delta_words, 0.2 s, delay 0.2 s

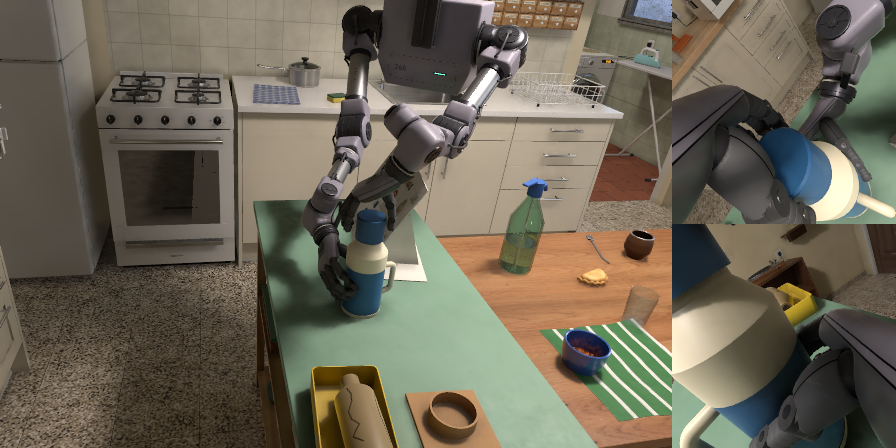R 114 682 1035, 80 43 -42, -46 0 -89, 86, tips 14 -4 125, 25 97 126, 5 97 126, -15 95 123, -38 94 107. L 119 532 1031, 9 100 -2, 97 -10 -21, 76, tips 14 -1 124, 25 -93 125, 5 -93 125, -15 -92 122, -37 -91 108. Base. Camera 1582, 4 46 89, 100 -8 0

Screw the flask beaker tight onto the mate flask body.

R right 0 tipaway 0 close 15t502535501i503481502m498488500r496496500l500500500 L right 1 down 1 tipaway 1 ccw 21 tipleft 5 close 11t501495500i499506500m500505500r500505500l502506501 B500500500
